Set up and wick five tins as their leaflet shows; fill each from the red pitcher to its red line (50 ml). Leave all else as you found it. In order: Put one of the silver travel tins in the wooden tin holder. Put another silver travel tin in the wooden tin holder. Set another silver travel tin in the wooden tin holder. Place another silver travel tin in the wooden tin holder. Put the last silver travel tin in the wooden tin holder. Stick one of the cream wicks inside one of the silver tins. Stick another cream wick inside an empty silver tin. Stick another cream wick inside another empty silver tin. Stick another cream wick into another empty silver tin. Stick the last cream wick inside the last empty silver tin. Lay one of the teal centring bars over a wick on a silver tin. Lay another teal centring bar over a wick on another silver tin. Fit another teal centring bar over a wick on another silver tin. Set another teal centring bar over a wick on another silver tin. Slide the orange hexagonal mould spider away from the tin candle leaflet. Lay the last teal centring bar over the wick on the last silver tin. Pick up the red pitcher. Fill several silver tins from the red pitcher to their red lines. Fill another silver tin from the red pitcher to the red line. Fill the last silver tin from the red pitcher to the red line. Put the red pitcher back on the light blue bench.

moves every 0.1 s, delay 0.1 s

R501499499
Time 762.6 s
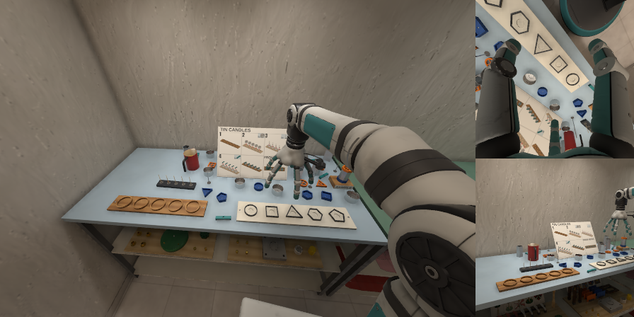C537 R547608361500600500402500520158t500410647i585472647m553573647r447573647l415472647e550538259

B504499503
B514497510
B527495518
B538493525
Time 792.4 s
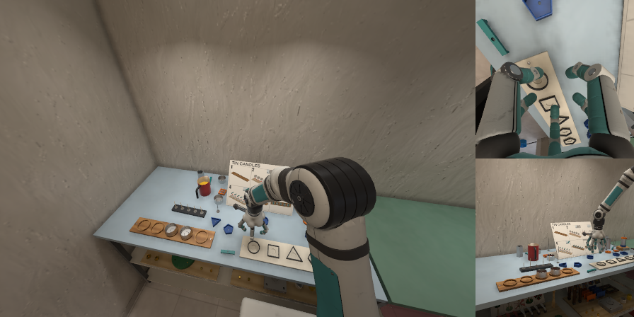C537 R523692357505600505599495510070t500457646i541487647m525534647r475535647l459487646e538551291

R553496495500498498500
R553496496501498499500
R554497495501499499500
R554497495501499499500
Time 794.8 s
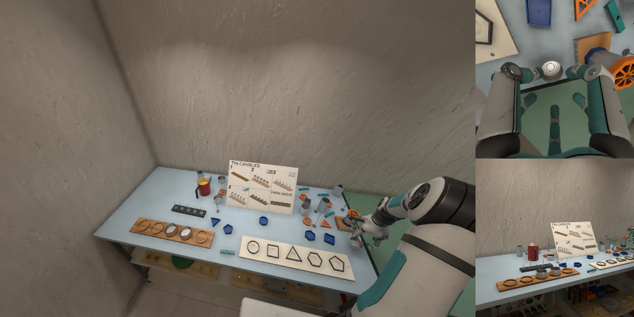C537 R654693347510599511597488521070t500457646i541487647m525534647r475535647l459487646e594561288

R499511499
R499505499
R499501499
hold
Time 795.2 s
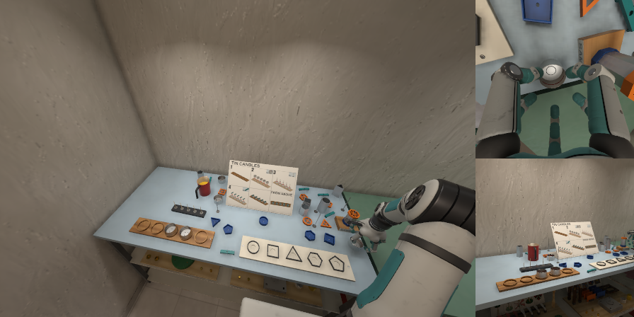C537 R654699347511599511597487521070t500457646i541487647m525534647r475535647l459487646e596564290

hold
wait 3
R498499500
R497499500
hold
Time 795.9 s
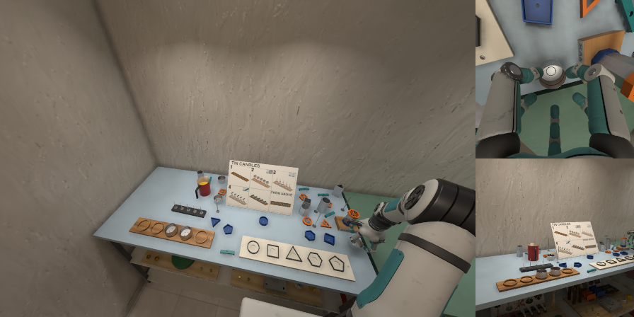C537 R654699347511599511597487521070t500457646i541487647m525534647r475535647l459487646e596564290

hold
hold
R499504500
R498509500
R497515500
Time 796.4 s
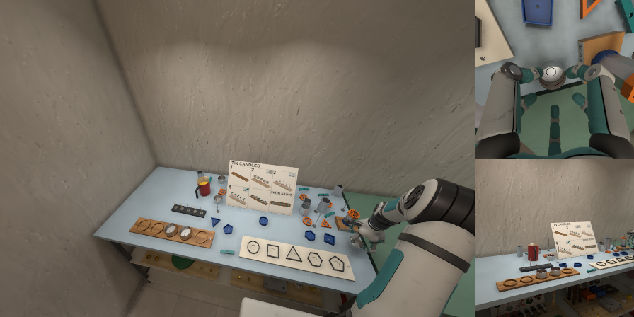C537 R654699347511599511597487521070t500457646i541487647m525534647r475535647l459487646e596565290

R497518500
R498517500
R500514499
R500509499
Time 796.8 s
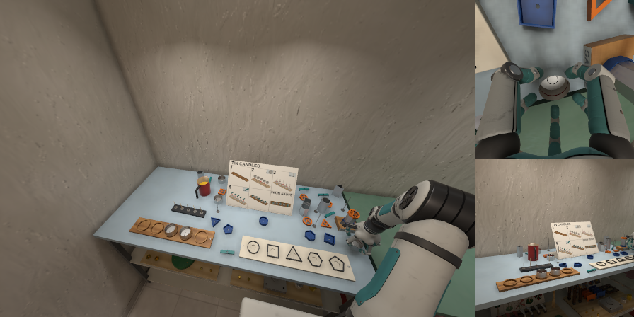C537 R652707347511599511597487521070t500457646i541487647m525534647r475535647l459487646e598569293

R500505499
hold
hold
hold
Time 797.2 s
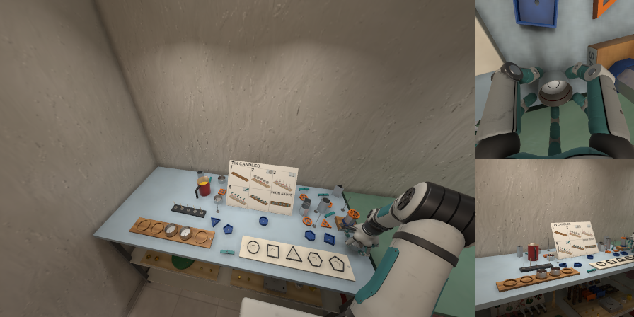C537 R653710347511599511597487521070t500457646i541487647m525534647r475535647l459487646e599570294

R499499499t500503500i496501500m498497500r502497500l503501500
Rt500507500i493502500m496494500r504494500l506502500
Rt500509500i495502500m497496500r506492500l509503500
Rt500505500i495502500m497496500r503496500l504501500
Rt500505500i495502500m497496500r503496500l505501500
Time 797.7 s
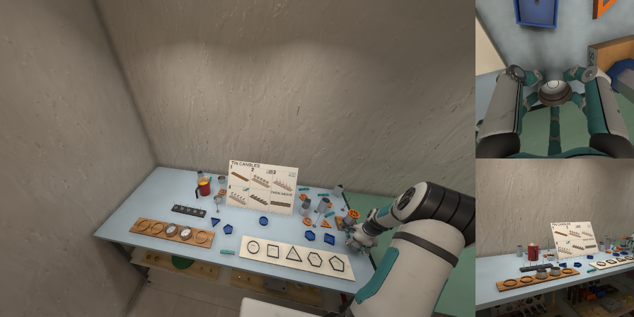C537 R653711347511599511597487521057t500464646i535488647m522530647r479529647l466489647e599570294

Rt500502499i496502498m497496498r502496498l504501498
Rt500506497i491503496m494491496r506491496l510503496
Rt500510496i486505494m491487494r509487494l515505494
R499494499500499500500
R498484499500497500500i486505495
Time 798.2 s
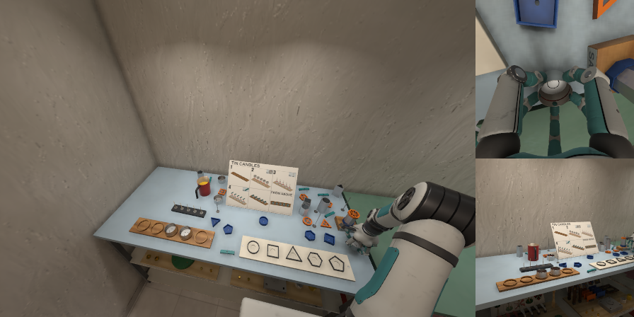C537 R653711347511599511597487521053t500466646i533489646m521528646r480527646l467489646e599570294

R488479500500494500500
R470480500500489500500
R456486501500485500500
R449492502500483500500
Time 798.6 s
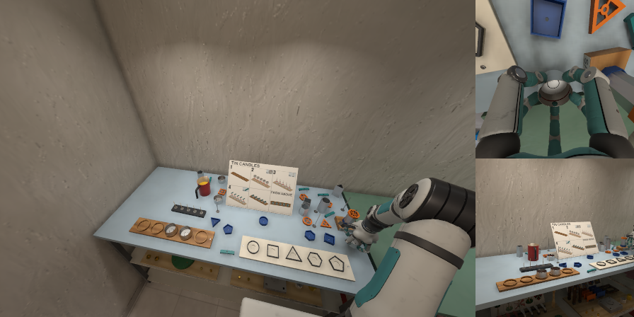C537 R646703348510599512594487530052t500466646i533489646m520528646r480527646l467489646e594564292

R447497502500483500500
R447498502500483500500
R447499501500483500500
R448499501500483501500
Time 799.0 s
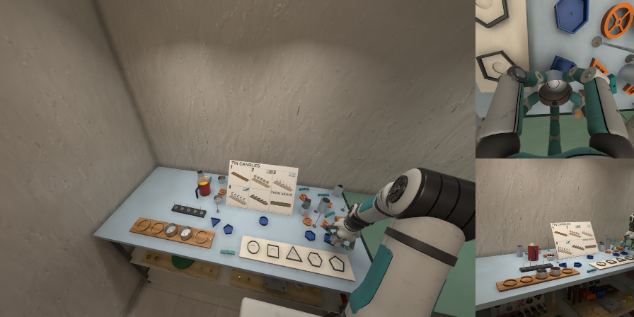C537 R624701349507599514583486553052t500466646i533489646m520528646r480527646l467489646e584557291

R448499501500483501500
R448499502500483501500
R447499502500483501500
R447499502500483501500
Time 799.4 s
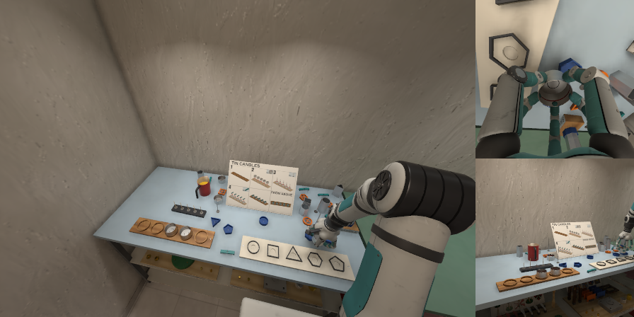C537 R601701350503599515567487573052t500466646i533489646m520528646r480527646l467489646e574553291

R448499501500483500500
R448499501500483500500
R448499502500483501500
R448498502500483501500
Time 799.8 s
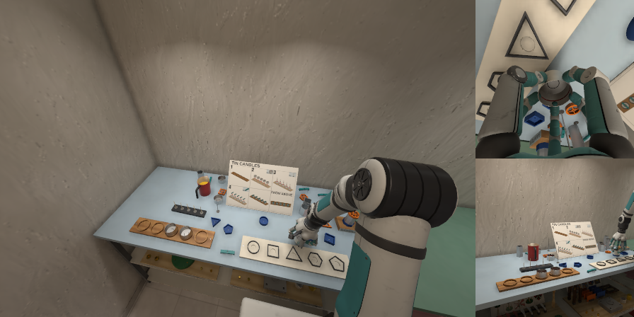C537 R577701351500599515545487588052t500466646i533489646m520528646r480527646l467489646e564551292

R448498502501483501500
R448499502501483501500
R448499501500483501500
R448499501499483501500
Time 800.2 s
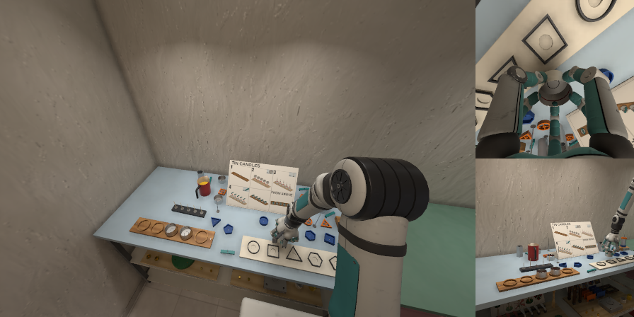C537 R554701353495599515521486597052t500466646i533489646m520528646r480527646l467489646e554551293

R448499502500482501500
R448499502500482501500
R448498502500483501500
R449498502500483501500
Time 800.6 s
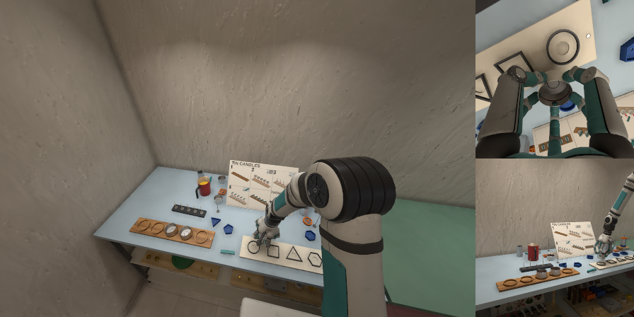C537 R531701354492599513495487599052t500466646i533489646m520528646r480527646l467489646e544552294

R449499502500483501500
R448499502500483501500
R448498502500483501500
R448498501500483501500
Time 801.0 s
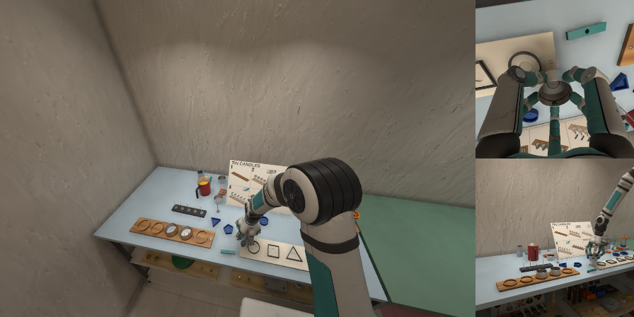C537 R507701355489599510469487594052t500466646i533489646m520528646r480527646l467489646e534554295

R448498502501483501500
R449499502501483501500
R449499502500483501500
R448498502500483500500
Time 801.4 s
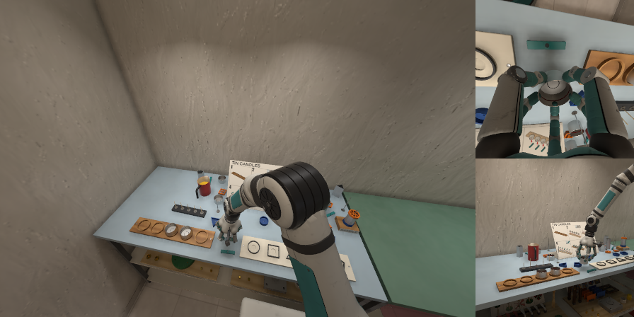C537 R484701356486599507446487583052t500466646i533489646m520528646r480527646l467489646e523558296

R450498501500484500500
R453499501500484501500
R460500501500486501500
R468501501500489501500
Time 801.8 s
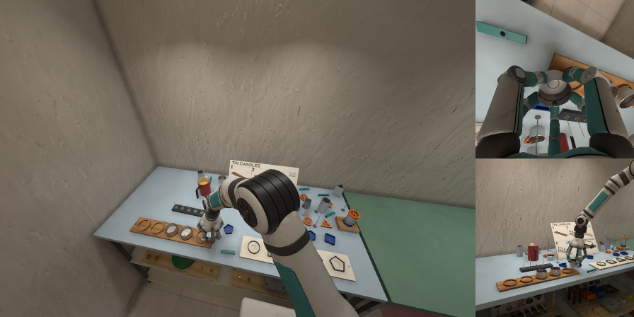C537 R465701357486599503429487569052t500466646i533489646m520528646r480527646l467489646e513565298

R479501500500493501500
R490503500t500510496i487504495
R497503499
hold
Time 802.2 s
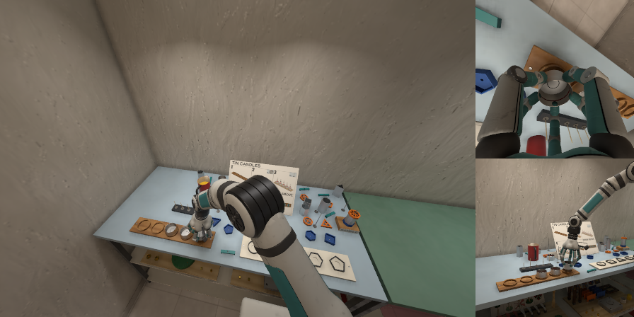C537 R452702358485599501420487558052t500466646i533489646m520528646r480527646l467489646e508570299

hold
hold
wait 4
R502499499
hold
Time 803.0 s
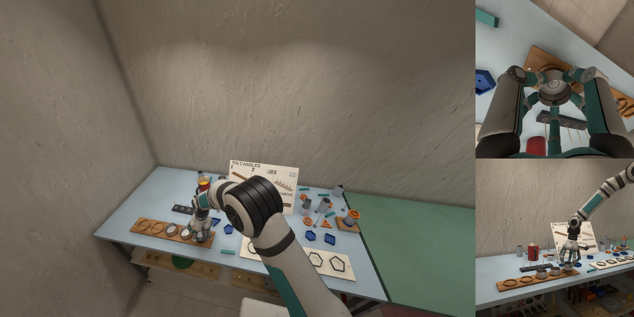C537 R452702358484599501420487558052t500466646i533489646m520528646r480527646l467489646e508570299

hold
hold
R501502499500500499500
R501506499500500498500
R501508499
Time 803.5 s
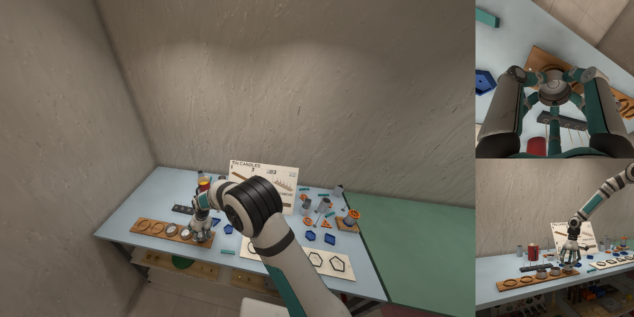C537 R452703358485599501420488558052t500466646i533489646m520528646r480527646l467489646e508570300

R501508499
R501506499
R501504499
hold
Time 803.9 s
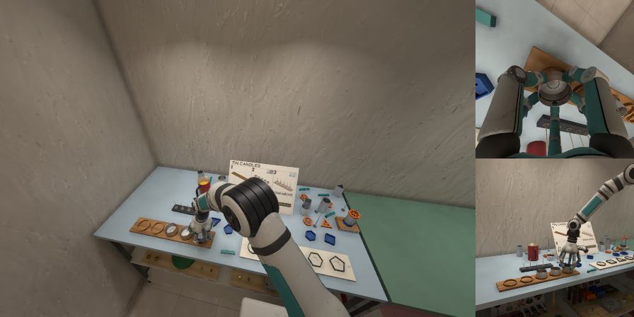C537 R452707358486599501420488558052t500466646i533489646m520528646r480527646l467490646e507573301

hold
Rt500507498i490503497m494490496r506490496l511503496
Rt500502499i496501499m498497499r502497499l504501499
Rt500499500i501500500m500501500r500501500l499500500
hold
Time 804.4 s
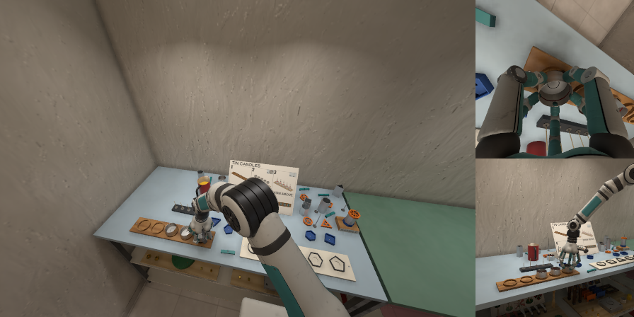C537 R452707358486599501420488558053t500466646i533489646m521529646r480528646l467490646e506573301

Rt500499500m500500499r499500500
Rt500499500i501499500m500499500l499499500
Rt500497500i503499500m502501500r498501500l497499500
Rt500493500i507498500m504504500r495506499l493497500
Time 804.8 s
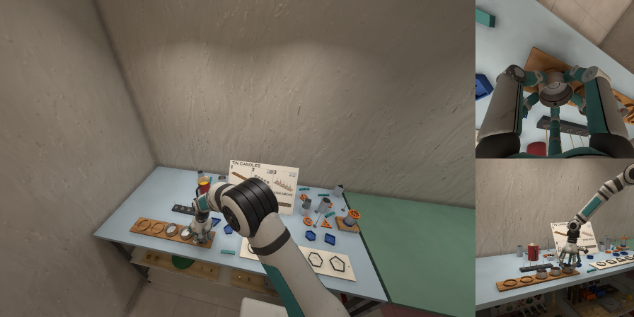C537 R452707358486599501420488558058t500465646i535489646m522532647r479530647l466489646e506573301

Rt500493500i506498500m505505499r494507499
Rt500495501m503503500r496505500
Rt500497501r499502500
hold
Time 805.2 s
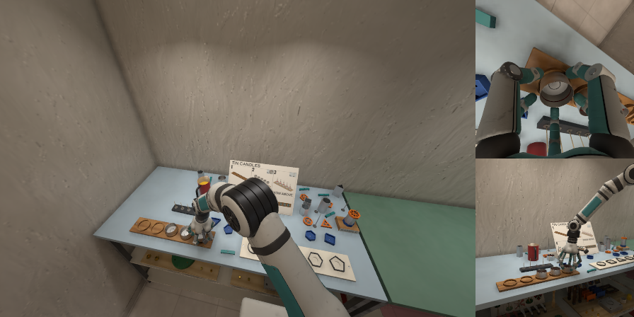C537 R452707358486599501420488558073t500456647i541487646m526536647r474536646l459487646e506573301

Ri501500500
Rm499500500
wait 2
R500493499
R500486499
R501480499
R501477499
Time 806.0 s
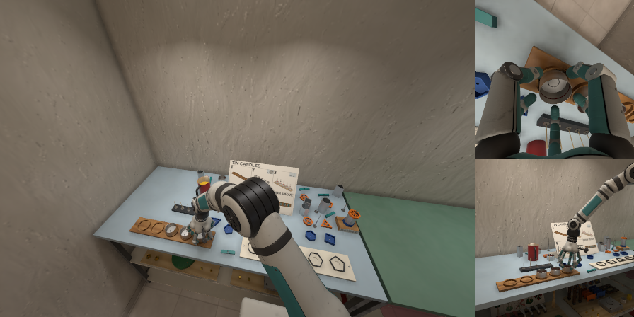C537 R452705358486599501420488558073t500456647i542487646m526536647r474536646l459487646e507572300

R501480499
R501485499
R501492499
hold
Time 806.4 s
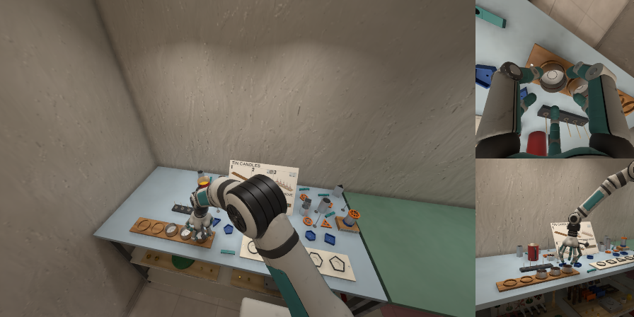C537 R452697358486599501420488558073t500456647i542487646m526536647r474536646l459487646e509567298

hold
R501499498
hold
B500504500
B500511500
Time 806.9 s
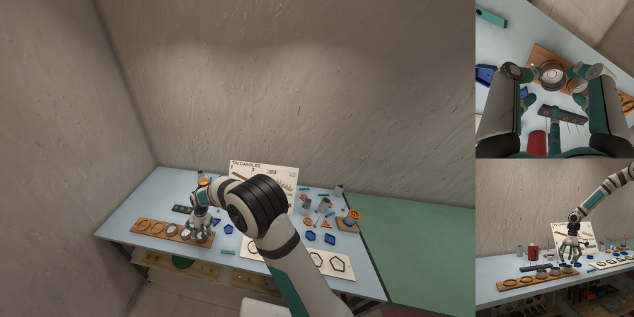C537 R452696358486599501420488558073t500456647i542487646m526536647r474536646l459487646e509567297

B501519500
B502526500
B502533500
B502539500
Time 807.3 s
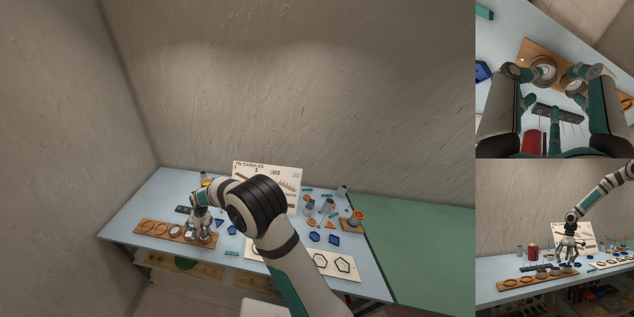C537 R451696358486599501420488558073t500456647i542487646m526536647r474536646l459487646e507567298

B502544501
B502549501
B502553500
B503556500
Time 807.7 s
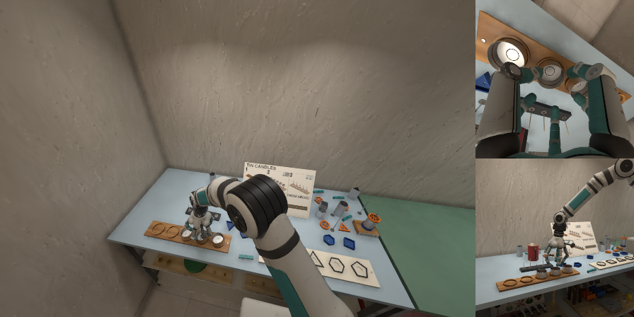C537 R451696358486599501420488558073t500456647i542487646m526536647r474536646l459487646e509567297

B503558500
B503559500
B503559501
B503558501
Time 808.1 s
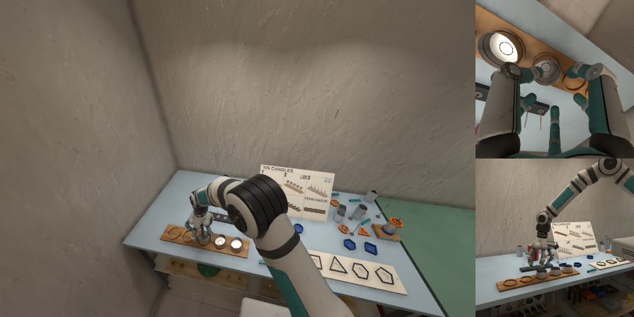C537 R452696358486599501420488558073t500456647i542487646m526536647r474536646l459487646e509567297

B503556500
B503553500
B502549501
B502545501
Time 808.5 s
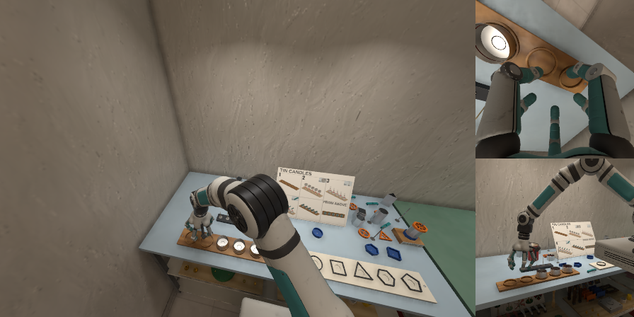C537 R452696358486599501420488558073t500456647i542487646m526536647r474536646l459487646e510567297

B502539500
B502533500
B501527500
B501520500
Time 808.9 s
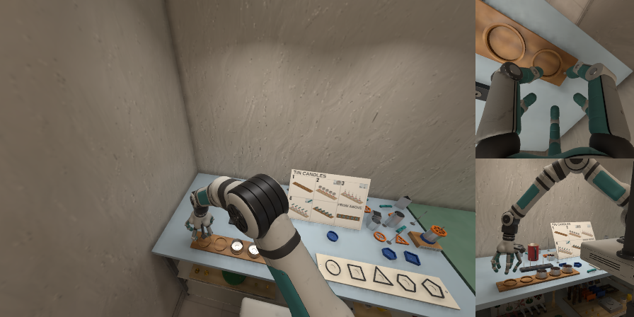C537 R453696358486599501420488558073t500456647i542487646m526536647r474536646l459487646e509567298

B501512500
hold
hold
hold
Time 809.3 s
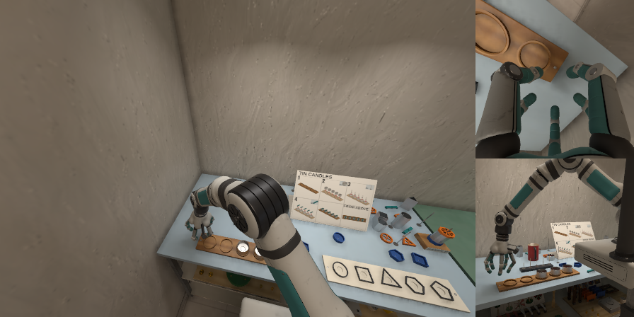C537 R453696358486599501420488558073t500456647i542487646m526536647r474536646l459487646e511567297

hold
hold
hold
hold
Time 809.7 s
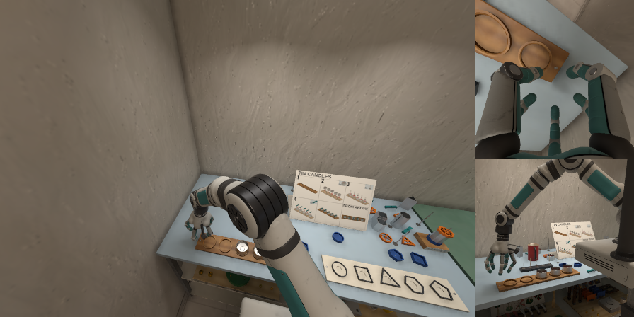C537 R452696358486599501420488558073t500456647i542487646m526536647r474536646l459487646e509567297

hold
R507492501501503500500t500497500i503499500m502502500r498502500l496499500
R515485504501506499500
R528484508501509498500
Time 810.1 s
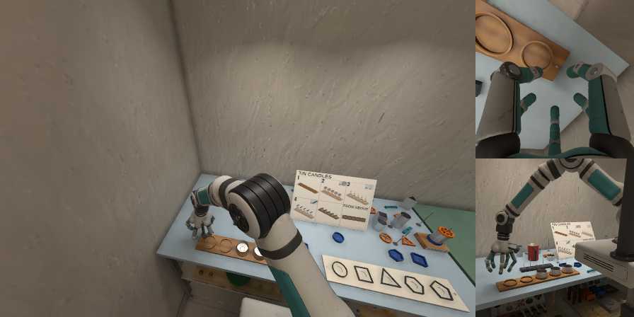C537 R454694359486599502421488561075t500455647i543486646m526537647r473537646l457486646e510566297

R539486511502512498500
R546489514502513497500
R548492515501514497500
R549494515501514497500
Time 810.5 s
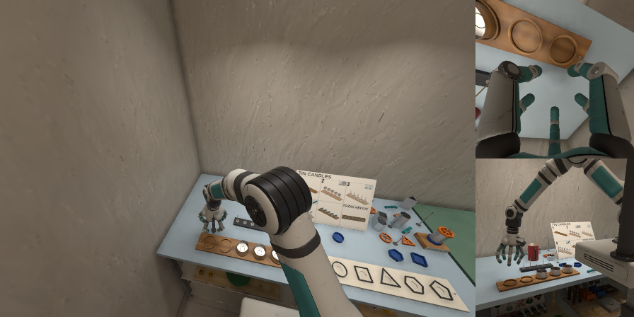C537 R471689364491599506433489573078t500453647i545486646m527538647r472538646l455486646e518560296

R550493515502514496500
R550493515502514496500
R549493515501514496500
R549494516501514496500
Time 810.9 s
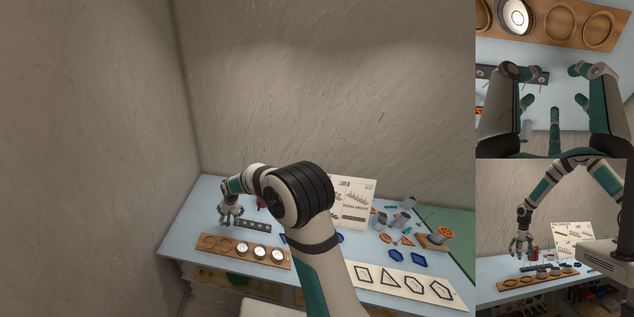C537 R493687372497600509450490586078t500453647i545486646m527538647r472538646l455486646e526557296

R549494516501514496500
R549493515501514496500
R549493515501514496500
R549493516500514496500
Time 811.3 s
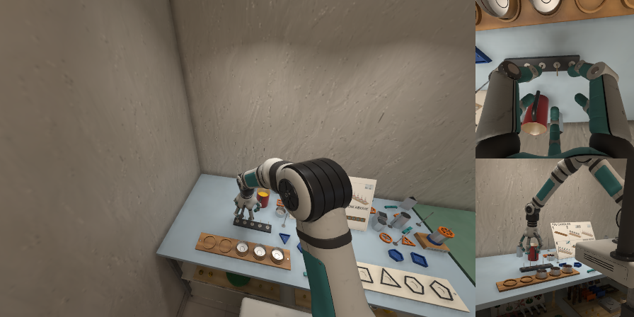C537 R514684379504599510469492595078t500453647i545486646m527538647r472538646l455486646e534556298

R549494516500514496500
R549494516500514496500
R549494516500514497500
R550494515500514497500
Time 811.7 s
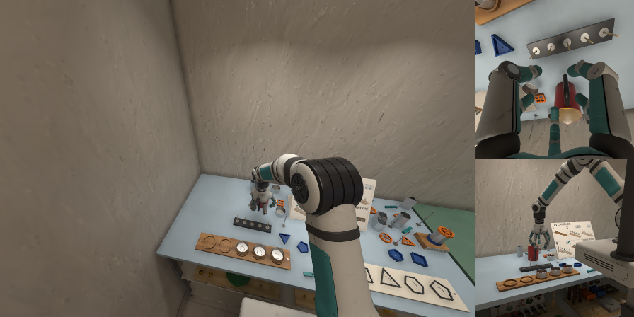C537 R536682386512599508490493599078t500453647i545486646m527538647r472538646l455486646e541557301

R550496515500514496500
R548503515499514496500
R545512514499514496500
R534524511499514496500
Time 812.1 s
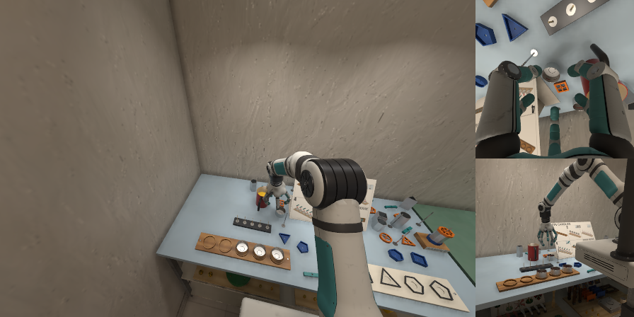C537 R557683393517598503511495599078t500453647i545486646m527538647r472538646l455486646e548561306

R522533507499512497500
R511533503500510498500
R504526500500507498500
R500517498500504499500
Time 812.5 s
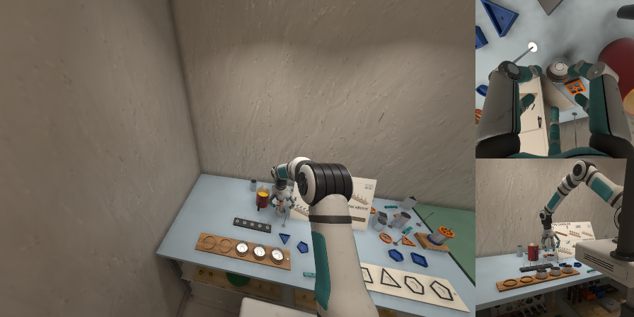C537 R566695396521598498527496596078t500453647i545486646m527538647r472538646l455486646e552571315

R500509499
R500503499
hold
hold
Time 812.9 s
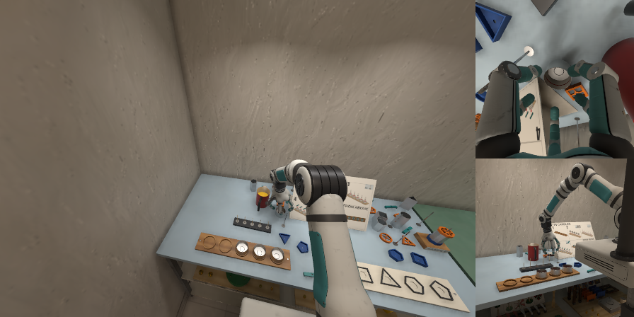C537 R566700396522598497530496595078t500453647i545486646m527538647r472538646l455486646e551575318

R501499499
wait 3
R501503499
R501509499
R500515499
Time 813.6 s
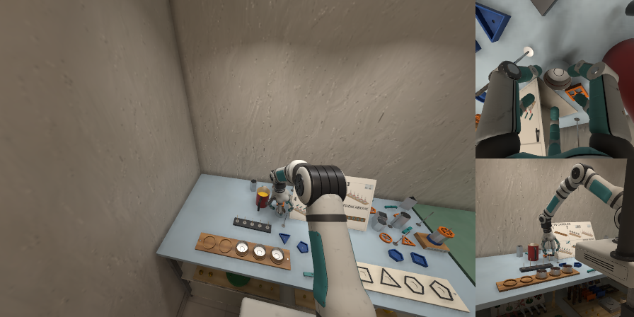C537 R566701396522598498530496595078t500453647i545486646m527538647r472538646l455486646e551575318

R500518499
R500517499
R501514498
R501509499
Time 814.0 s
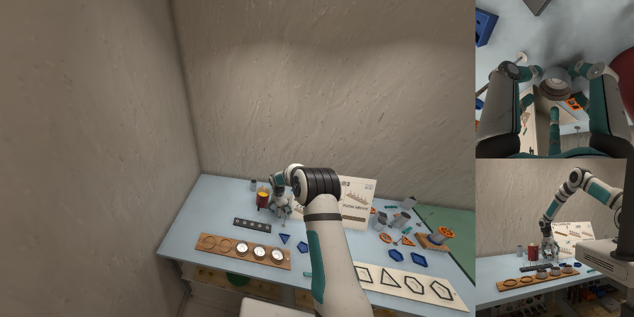C537 R566709396522597497530496595078t500453647i545486646m527538647r472538646l455486646e551579321

R501505499
hold
hold
hold
Rt500503500i497501500m498497500r502498500l503501500
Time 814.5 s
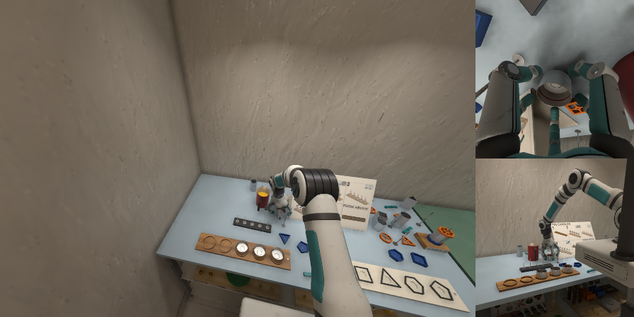C537 R566711396522598498530496595078t500453647i545486646m527538647r472538646l455486646e551581322

Rt500507500i494502500m496494500r504495500l506502500
Rt500510500i491503500m494492500r505493500l509503500
Rt500511500i490503500m493491500r506491500l510503500
Rt500505500i494502500m497496500r506492500l509503500
Rt500505500i496501500m497496500r502497500l504501500
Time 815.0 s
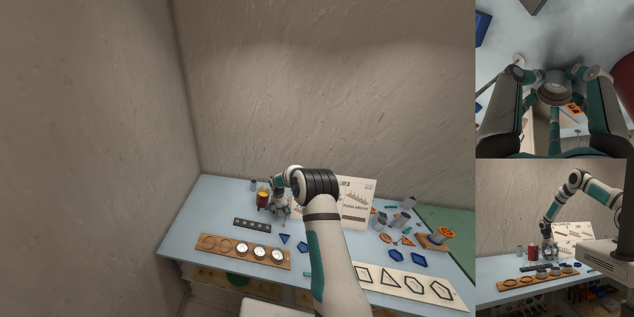C537 R566711396522598498530496595060t500463647i536488646m522530647r477532646l463488646e551581322

Rt500501499i499500500m499498499r500499500l500499500
Rt500506498i493502498m495493497r504495498l505501498
Rt500509497i488504496m492489495r508490496l511504496
Rt500512496i485505494m490487494r510487494l515505494
R500494499l514505495
